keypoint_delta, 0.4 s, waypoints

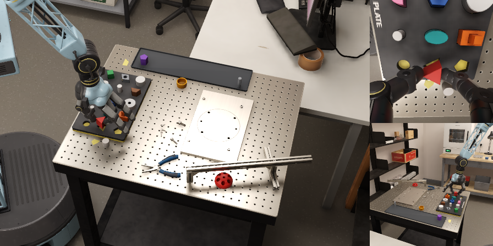R -275 1444 1238, 5 100 -2, 96 -5 -28, 24, tips 0 -24 176, 30 106 171, 0 23 178, -30 105 171. Base. Camera 2383, 1 76 64, 100 -1 0

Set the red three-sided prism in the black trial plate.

R500513498515499497487500506t500504498i500500500m500493498r500500500 B500500500
